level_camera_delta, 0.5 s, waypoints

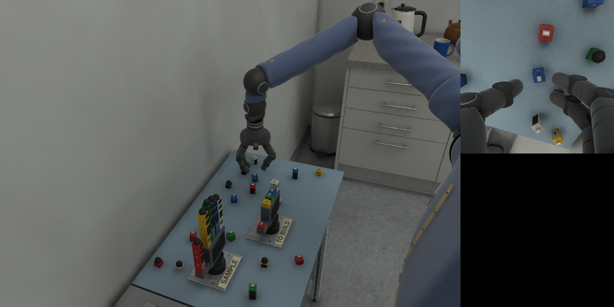R 58 871 1225, 0 100 3, -100 0 8, 40, tips 0 -32 176, 15 30 178, -15 30 178. Base. Camera 941, -2 55 83, 100 4 0

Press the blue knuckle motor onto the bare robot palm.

R500511500501500500491t500504500i500495500m500495500 B500500500
